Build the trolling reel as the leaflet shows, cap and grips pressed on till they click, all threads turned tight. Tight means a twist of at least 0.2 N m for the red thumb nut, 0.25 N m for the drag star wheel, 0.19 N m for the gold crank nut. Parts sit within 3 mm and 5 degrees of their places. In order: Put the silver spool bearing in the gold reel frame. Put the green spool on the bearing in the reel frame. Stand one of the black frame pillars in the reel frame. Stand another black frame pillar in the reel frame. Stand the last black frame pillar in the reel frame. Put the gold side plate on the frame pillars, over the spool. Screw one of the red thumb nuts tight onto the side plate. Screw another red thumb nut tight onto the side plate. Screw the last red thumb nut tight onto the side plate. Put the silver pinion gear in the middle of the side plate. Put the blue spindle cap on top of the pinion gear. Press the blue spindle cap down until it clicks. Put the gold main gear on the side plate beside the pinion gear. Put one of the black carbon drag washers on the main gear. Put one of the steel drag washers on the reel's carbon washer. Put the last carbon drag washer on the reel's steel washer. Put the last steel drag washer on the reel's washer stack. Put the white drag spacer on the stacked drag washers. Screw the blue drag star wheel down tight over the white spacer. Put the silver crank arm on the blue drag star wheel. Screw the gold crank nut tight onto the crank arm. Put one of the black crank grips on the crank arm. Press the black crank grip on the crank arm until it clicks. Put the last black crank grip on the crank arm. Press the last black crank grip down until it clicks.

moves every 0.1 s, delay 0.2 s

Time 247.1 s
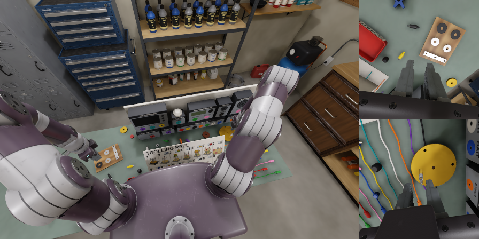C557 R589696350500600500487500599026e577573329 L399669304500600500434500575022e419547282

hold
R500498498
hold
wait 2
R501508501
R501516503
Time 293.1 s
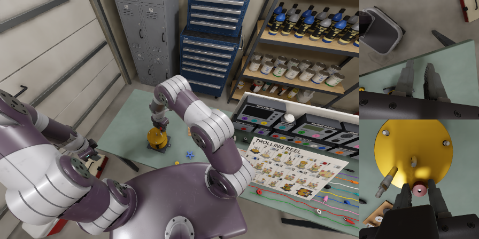C557 R474694356500600500413500549032e498579325 L399668304500600500434500575022e420547282

R501499500500467500500
R501499500500488500500
hold
hold
R501499499500501500483
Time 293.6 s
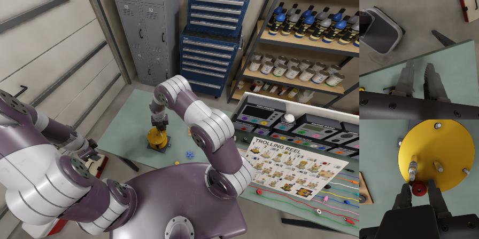C557 R474694356500600500401500489032e499579325 L399668304500600500434500575022e420547282

hold
hold
hold
R501500499500504500500
R501500499500523500500
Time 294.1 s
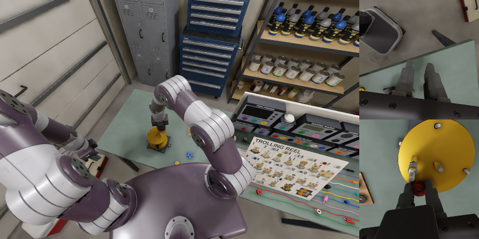C557 R474694356500600500401500490023e498579325 L399668304500600500434500575022e420547282

R501500499500544501500
R501500499500555501500
R501500499500557501500e498498503 Le500500499
R501500499500557501500
R501500499500556501500
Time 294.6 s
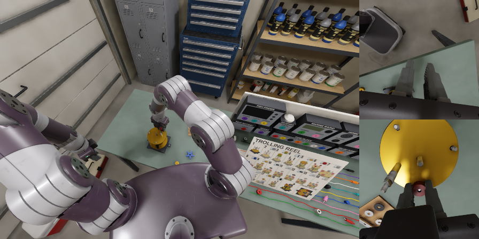C557 R474694356500600500415500552023e498579325 L399669304500600500434500575022e420547282

R501500499500556501500
R501500499500557501500
R501500499500557501500
R501500499500557501500
R501500499500557501500
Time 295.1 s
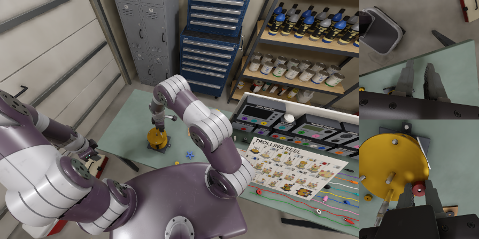C557 R474695356501600500504500600023e498579326 L399669304500600500434500575022e420548282

R501500499500556501500
R501500499500556501500
R501500499500557501500
R501500499500557502500
R501500499500557502500
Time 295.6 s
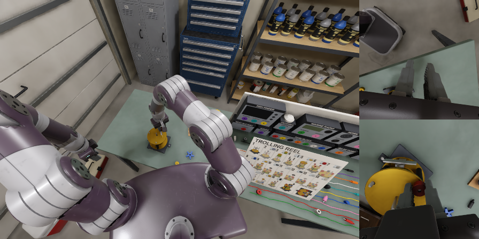C557 R474695356501600500589499546023e498579326 L399669304500600500434500575022e420548282

R501500499500557501500
R501500499500556501500
R501500499500556501500
R501500499500557502500
R501500499500557502500
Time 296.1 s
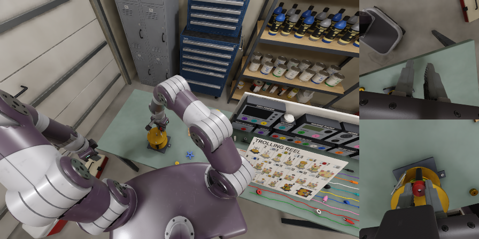C557 R474695356501600500584499445023e498579326 L399669304500600500434500575022e420548282

R501500499500557501500
R501500499500556501500
R501500499500556501500
R501500499500557501500
R501500499500553501500
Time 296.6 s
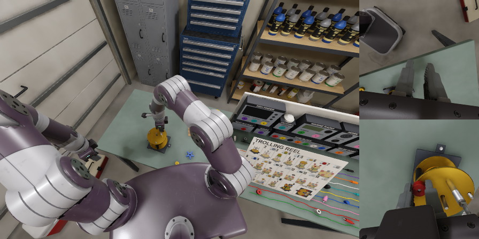C557 R474695356500600500494500400023e498579326 L399669304500600500434500575022e420548282

R501500499500533501500
R501500499500512501500
hold
hold
R501500499500476500510
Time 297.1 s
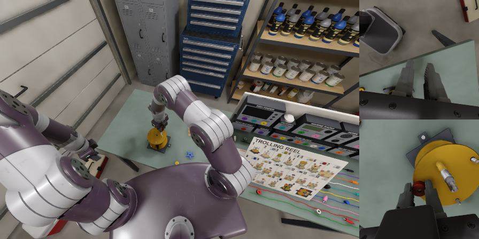C557 R474695356500600500437500423023e498579326 L399669304500600500434500575022e420548282

R501500499500453500509
R501500499500443500500
R501499500500443500500
R501498499500443500500
R501499499500443500500
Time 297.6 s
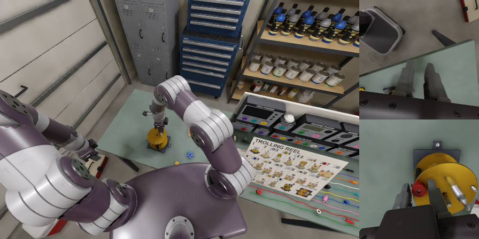C557 R474695356500600500497500400032e498579326 L399669304500600500434500575022e420548282

R501499499501443500500
R501499500501444500500
R501499500500444500500
R501499499500443499500
R501499499500443499500
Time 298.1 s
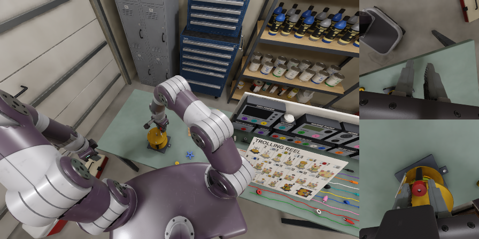C557 R474695356500600500586500448032e498579326 L399669304500600500434500575022e420548282

R501499499500444500500
R501499499500444500500
R502499499501443500500
R502499500501443500500
R501500499500444499500
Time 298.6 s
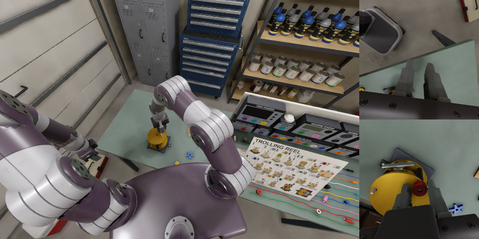C557 R474695356500600500587500549032e498579326 L399669304500600500434500575022e420548282

R501500499500444499500
R501499499500443500500
R501499500501443500500
R501499499501444500500
R501499499500444500500
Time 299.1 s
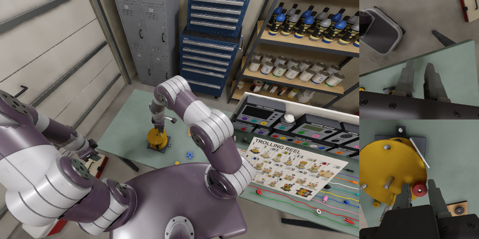C557 R474695356500600500500500600032e498579326 L399669304500600500434500575022e420548282

R501499499500443500500
R502499500501443500500
R502499499501443500500
R501499499501444499500
R501499499501448499500
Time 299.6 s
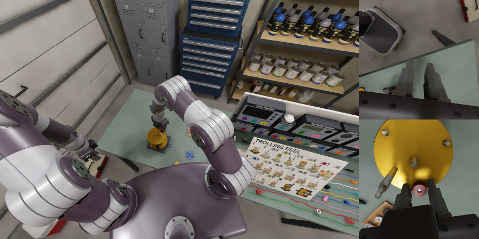C557 R474695356500600500413500549032e498579325 L399669304500600500434500575022e420548282

R501499499500467500500
R501499499500488500500
R501500500500498500500
hold
hold
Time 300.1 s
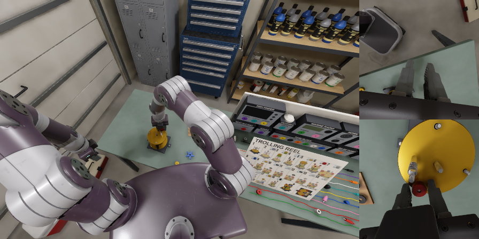C557 R474695356500600500401500489032e498579325 L399669304500600500434500575022e420548282

R501499499500501500483
hold
hold
hold
R501499499500503501500
R501499499500523501500
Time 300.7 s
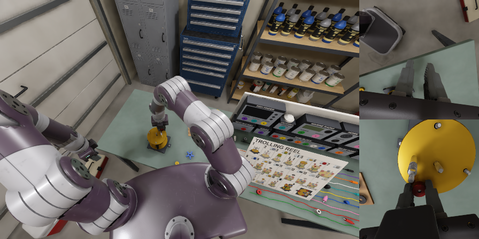C557 R474695356500600500400500490024e498580325 L399669304500600500434500575022e420548282

R501499499500545501500
R501499500500555501500
R501499500500556501500
R501499499500556500500
R501499499500557501500
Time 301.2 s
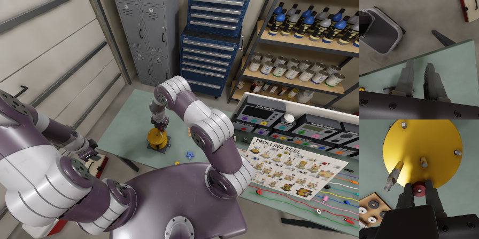C557 R474695356500600500410500543024e498580325 L399669304500600500434500575022e420548282

R501499499500557501500
R501498499500557501500
R501498499500556501500
R501498499499556501500
R501498499499557501500
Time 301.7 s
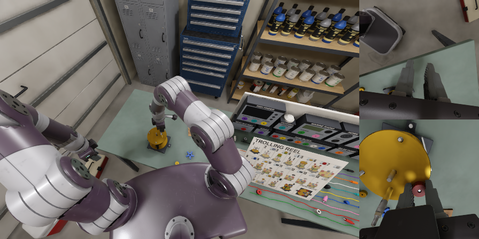C557 R474695356500600500493500600023e498580325 L399669304500600500434500575022e420548282

R501498499500557501500
R501498499500557501500
R501498499500557501500
R501498499500557501500
R501498499500556501500
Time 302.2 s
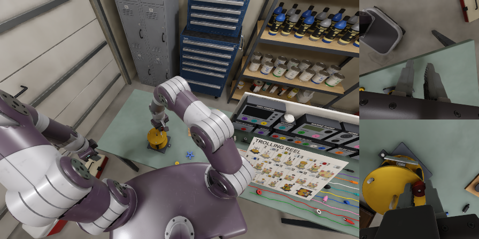C557 R474695356501600500584499555023e498580325 L399669304500600500434500575022e420548282

R501498499500556502500
R501498499500557502500
R501498499500557501500
R501498499500557501500
R501498499500557501500
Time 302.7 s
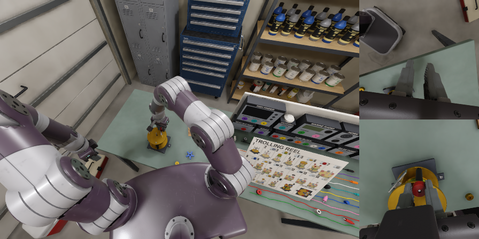C557 R474695356501600500589499454023e498580325 L399669304500600500434500575022e420548282

R501498499500556501500
R501498499500556501500
R501498499500557501500
R501498499500557501500
R501498499500553501500
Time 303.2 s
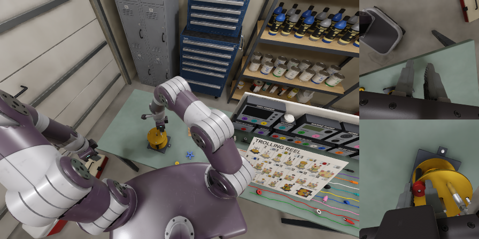C557 R474695356500600500504499400023e498580325 L399669304500600500434500575022e420548282

R501498499500533501500
R501498499500512501500
hold
hold
hold
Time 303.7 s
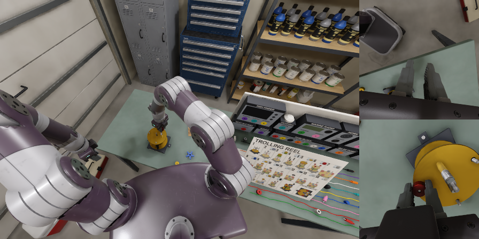C557 R474695356500600500437500423023e498580325 L399669304500600500434500575022e420548282

hold
R501497499
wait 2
R501497499500476500510
R501497499500452500509
R501497499500443500500
R501499499500443500500
R501500499501443500500
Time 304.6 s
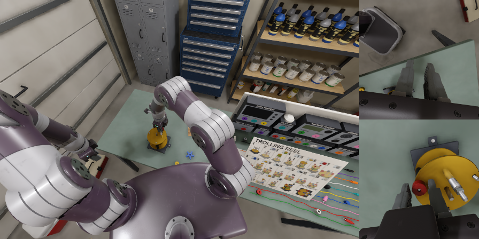C557 R474695356500600500477500403032e498580325 L399669304500600500434500575022e420548282

R502500499501443500500
R501499499500442500500
R501499499500442499500
R501499500500443499500
R501499500500443500500
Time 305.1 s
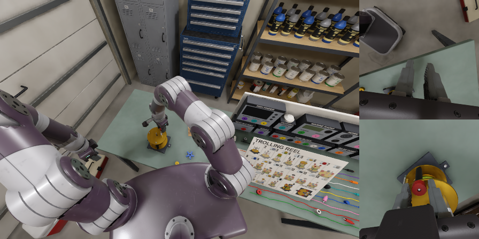C557 R474695356500600500574500433032e498579325 L399669304500600500434500575022e420548282

R501499499500443500500
R502499499500443500500
R502499499501442500500
R501499499501442500500
R501499499500443499500
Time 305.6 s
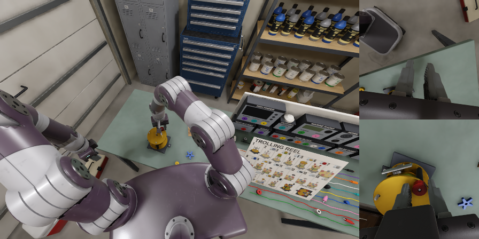C557 R474695356500600500594500533032e499580325 L399669304500600500434500575022e420548282

R501499499500443499500
R501499500501443500500
R501499500501443500500
R501499499500443499500
R501499499500442499500
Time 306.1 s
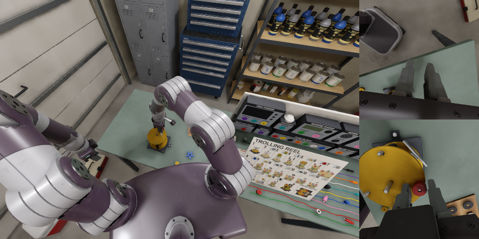C557 R474695356500600500516500599032e499579325 L399669304500600500434500575022e420548282

R501499499500442500500
R502499499501447500500
R502499499501467500500
R501499499500488500500
hold
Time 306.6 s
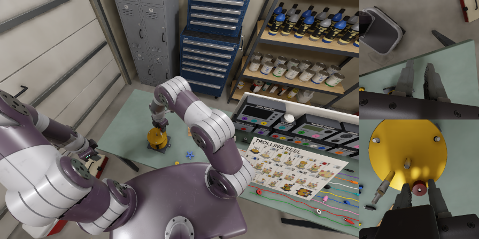C557 R474695356500600500425500567032e499579325 L399669304500600500434500575022e420548282

hold
hold
hold
R501500500
hold
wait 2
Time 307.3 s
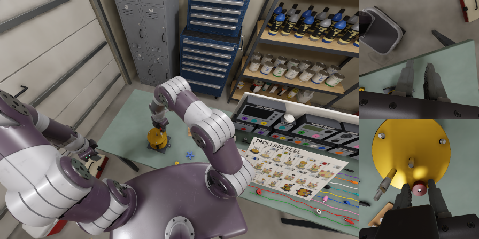C557 R474695356500600500423500563032e498580325 L399669304500600500434500575022e420548282

R502500499500500500483
hold
hold
R501499499
R501499499500512501500
R501499499500533501500
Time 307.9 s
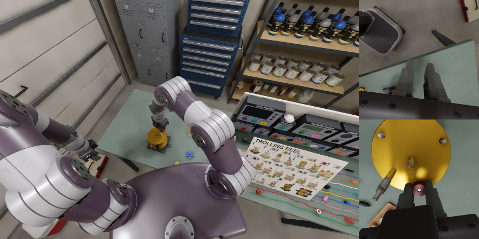C557 R474695356500600500423500563024e499580325 L399669304500600500434500575022e420548282

R501499499500548500500
R501499499500552500500
R501499499500553501500
R501499499500554501500
R501499499500554501500
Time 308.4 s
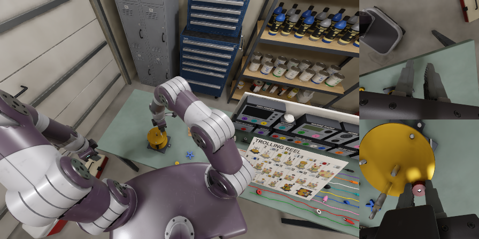C557 R474695356500600500473500596023e498580325 L399669304500600500434500575022e420548282

R501499499500554501500
R501499499499554501500
R501499499499553501500
R501499499500554501500
R501499499500554501500
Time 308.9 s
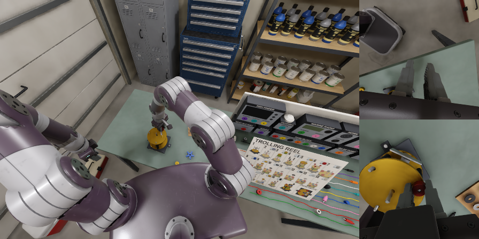C557 R474695356501600500567499574023e498580325 L399669304500600500434500575022e420548282

R501499499500554501500
R501499499500554501500
R501499499500554501500
R501499499500555501500
R501500500500555501500
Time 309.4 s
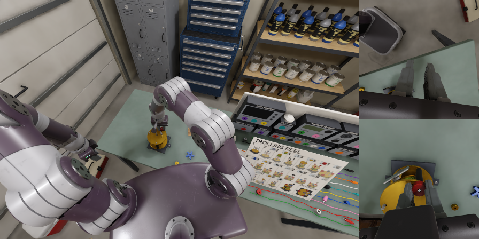C557 R474695356501600500599499484023e498580325 L399669304500600500434500575022e420548282

R501500500500555501500
R501500499500543501500
R501499499500521501500
hold
hold
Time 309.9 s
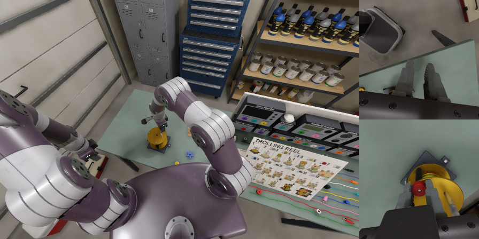C557 R474695356500600500546500411025e498580325 L399669304500600500434500575022e420548282

hold
R501499499500501500510
R501499499500501500508
hold
hold
R502492499
